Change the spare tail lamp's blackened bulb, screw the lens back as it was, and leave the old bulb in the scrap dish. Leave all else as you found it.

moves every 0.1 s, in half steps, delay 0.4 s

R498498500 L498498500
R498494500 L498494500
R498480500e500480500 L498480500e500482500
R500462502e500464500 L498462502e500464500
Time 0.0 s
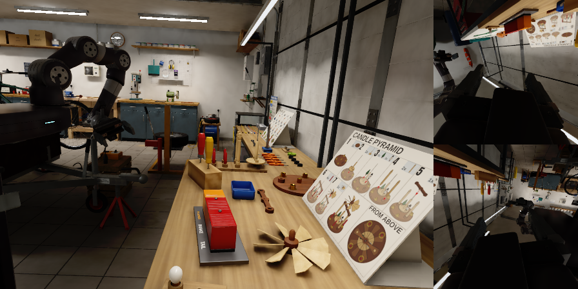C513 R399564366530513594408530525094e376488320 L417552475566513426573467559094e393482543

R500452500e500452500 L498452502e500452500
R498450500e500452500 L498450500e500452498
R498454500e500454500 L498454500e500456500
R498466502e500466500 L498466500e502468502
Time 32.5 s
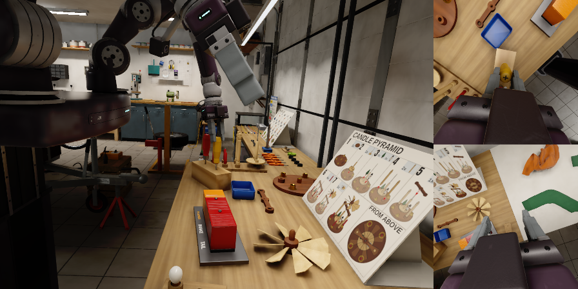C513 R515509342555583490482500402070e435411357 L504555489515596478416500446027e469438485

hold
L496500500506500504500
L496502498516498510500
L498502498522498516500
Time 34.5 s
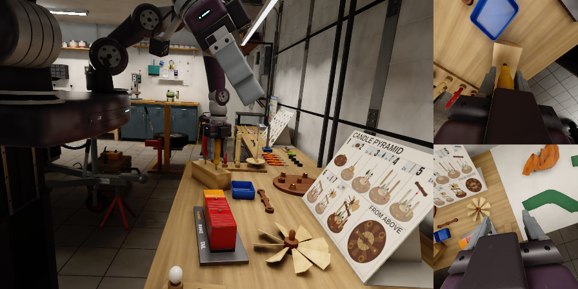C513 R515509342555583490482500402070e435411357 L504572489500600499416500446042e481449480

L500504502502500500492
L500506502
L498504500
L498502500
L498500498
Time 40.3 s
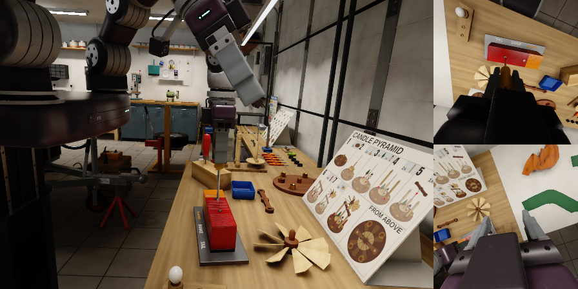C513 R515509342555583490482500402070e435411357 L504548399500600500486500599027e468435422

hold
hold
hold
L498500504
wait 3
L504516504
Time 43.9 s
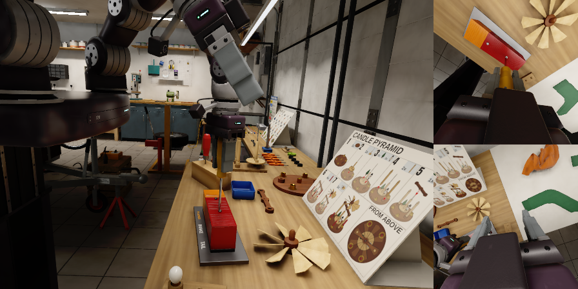C513 R515509342555583490482500402070e435411357 L506553400499600500572501430027e472440421

L498512504500386500500
L498512504500386498500
L498512504500392498500
L498508504500432502500
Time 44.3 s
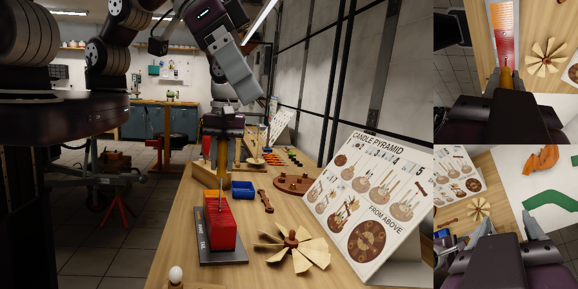C513 R515509342555583490482500402070e435411357 L506553400499600500600501496027e472439421

L498508504502474500500
hold
hold
L498500502502506500500
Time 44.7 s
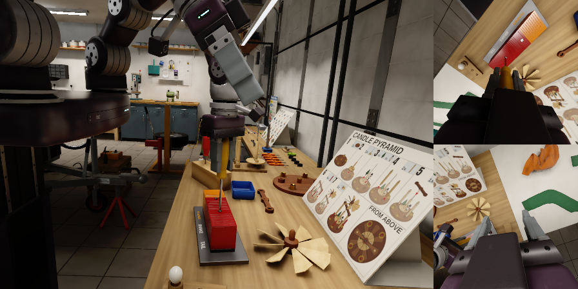C513 R515509342555583490482500402070e435411357 L506554400500600499572501569027e472440421

L498492502502518500500
L500492502502554500500
L498494502500590500500
L496496502500606500500
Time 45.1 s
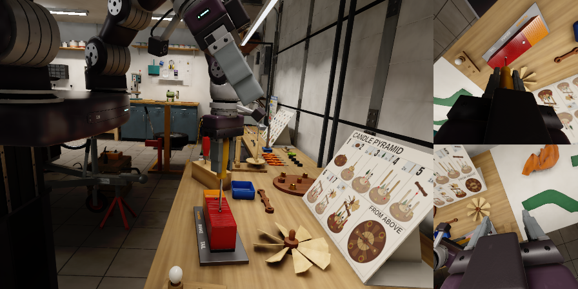C513 R515509342555583490482500402070e435411357 L506554400500600500571500570027e472440421

L498496502500608498500
L500498502500610498500
L500498502500610500500
L500498500502610500500
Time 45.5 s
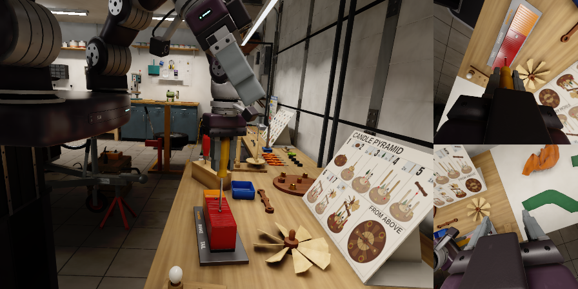C513 R515509342555583490482500402070e435411357 L506553400500600500595500531027e472439421

L498500500502610500500
L498500500500610500500
L498498502500610498500
L498498502500612498500
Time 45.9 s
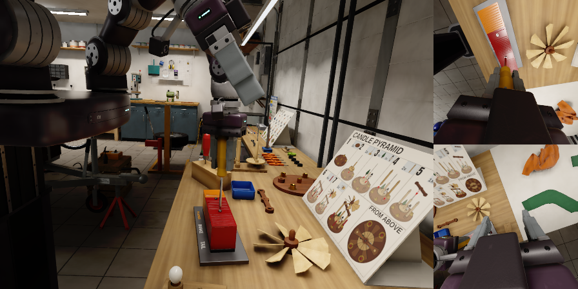C513 R515509342555583490482500402070e435411357 L507553400500600500588500452027e472439421

L496498500502612500500
L498498500502610500500
L498498500500610498500
L498498500500610498500
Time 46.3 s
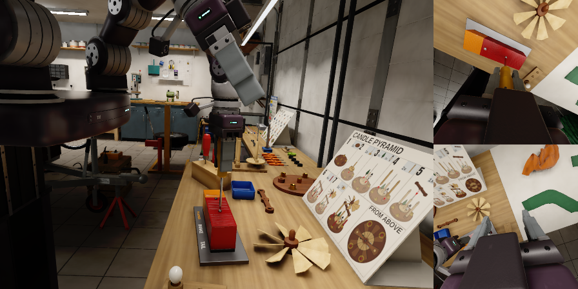C513 R515509342555583490482500402070e435411357 L507553400500600500515500401027e471439421

L496498500502610498500
L496498502502610500500
L498498502500610500500
L498498502500612500500
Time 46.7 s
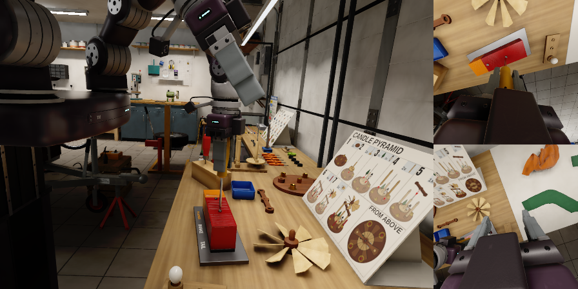C513 R515509342555583490482500402070e435411357 L507553399500600500438500421027e471439421

L498498502500612498500
L496498502500610498500
L496498502502604498500
L496498502502576498500
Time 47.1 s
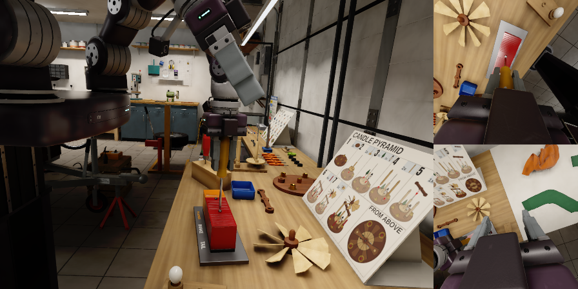C513 R515509342555583490482500402070e435411357 L506553399499600500400499491027e471439421

L498498500500546500500
L498504502500534500500
L498510502500528500500
L498508502498500500500
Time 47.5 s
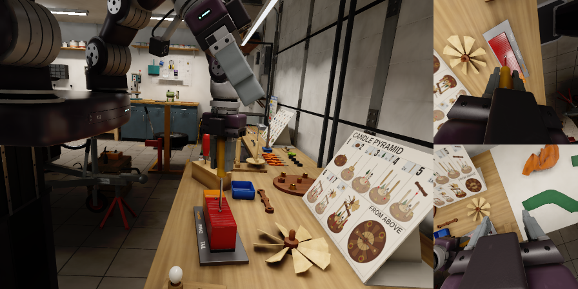C513 R515509342555583490482500402070e435411357 L506553400500600500419500559027e471439421

L498504504500464500500
L498504502500426500500
L500504502500398500500
L500504502500388500500
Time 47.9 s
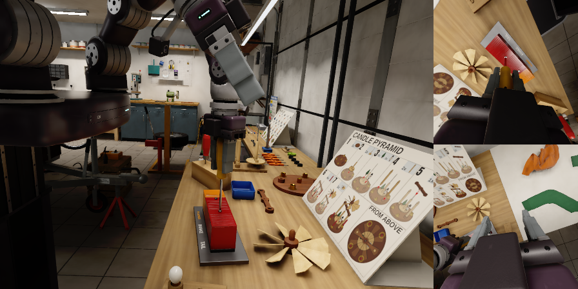C513 R515509342555583490482500402070e435411357 L506554399499600499429500571027e472440421

L500504504500386500500
L500504504500384500500
L500504504500384502500
L500502504500384502500
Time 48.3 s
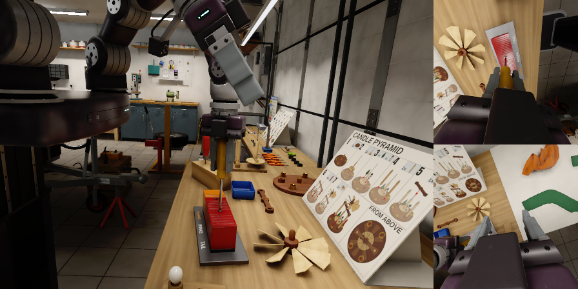C513 R515509342555583490482500402070e435411357 L506554399500600499401500513027e472440421

L498502504500384500500
L498502504500386500500
L498502504500386500500
L498502504500384500500
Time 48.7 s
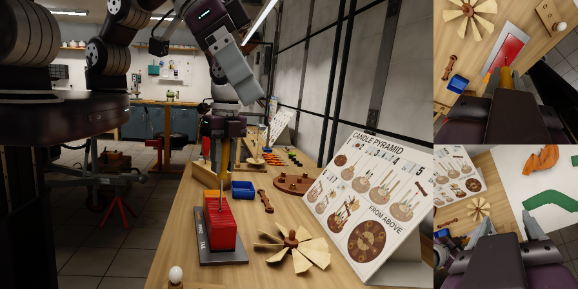C513 R515509342555583490482500402070e435411357 L507554399500600500417500444027e472440421

L498502504500384500500
L498502506500386500500
L498502506498386500500
L498502506500384500500
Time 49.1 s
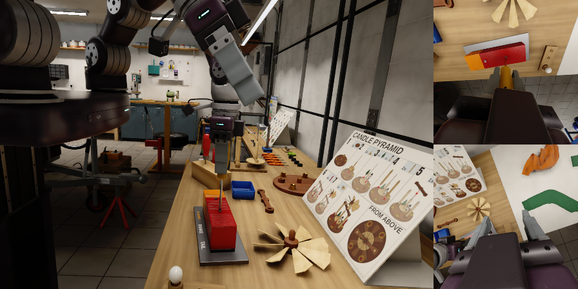C513 R515509342555583490482500402070e435411357 L507554399500600500497500400027e472440421

L498502504500384500500
Re500502500 L496502504500386500500e506498496
L496502504500386500500
L496502504500384500500
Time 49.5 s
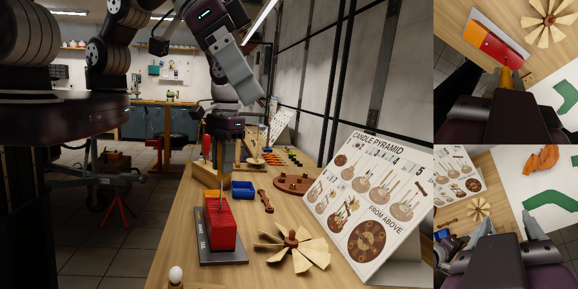C513 R515509342555583490482500402070e435411357 L507554400500600500572500431027e472440421

L498502504500384502500
L498502502500386502500
L496500502500394500500
L496496502502436498500
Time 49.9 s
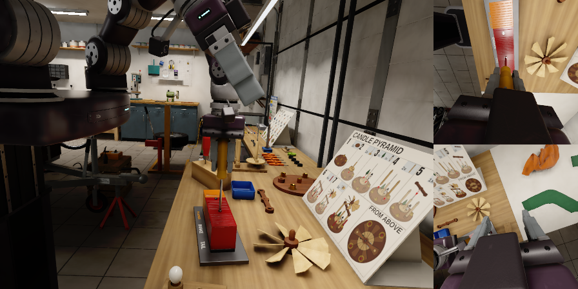C513 R515509342555583490482500402070e435411357 L506554400500600500600500507027e472440421

L498490504502490500500
L498490504502550500500
L498494504500592498500
L498496502500608498500
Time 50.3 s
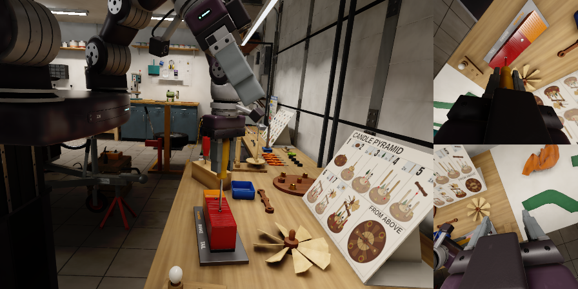C513 R515509342555583490482500402070e435411357 L506554400500600500573500569027e472440421

L498496502500612500500
L498498500502612500500
L500500500502612500500
L500498500500612500500
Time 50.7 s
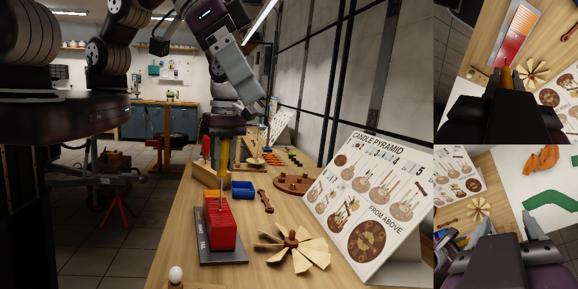C513 R515509342555583490482500402070e435411357 L506553400500600500595500530027e471439421

L500498502500614500500
L498498502500614498500
L498498500500612498500
L498498500500612498500
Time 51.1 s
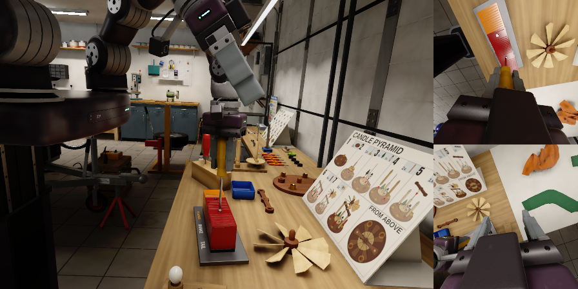C513 R515509342555583490482500402070e435411357 L507553400500600501581501441027e471439421

L498498500502614500500
L498498500502614500500
L498498500502612500500
L496498502500612498500
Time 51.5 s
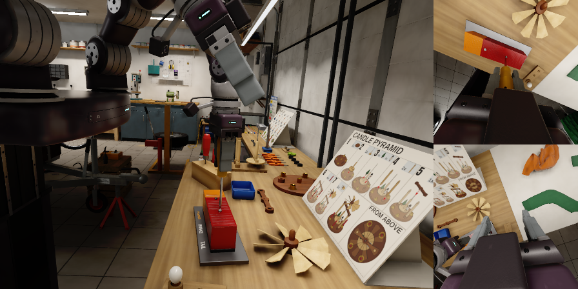C513 R515509342555583490482500402070e435411357 L507553400500600500521500402027e471439421

L496498502500612498500
L496498502500614498500
L496498500502614500500
L496498502502612500500
